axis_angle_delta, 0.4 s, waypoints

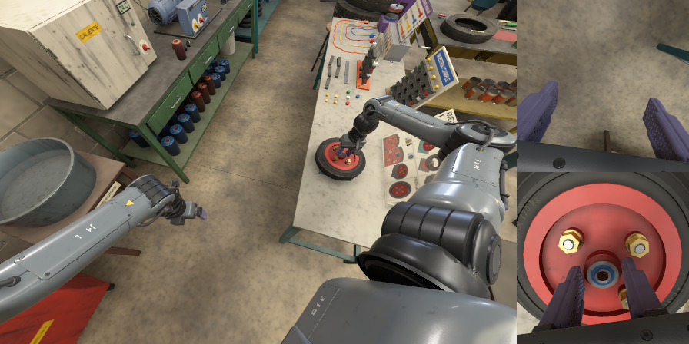R 239 -702 93, 0 0 -100, 76 66 0, 43. L 501 16 160, 0 -4 -100, -71 -71 3, 94. Base. Camera 205 -47 818, 33 -34 -88, -72 -69 0

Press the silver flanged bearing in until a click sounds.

right position: -0.1 -0.1 1.0
left position: 0.0 0.0 0.0
base: 0.0 0.0 0.0
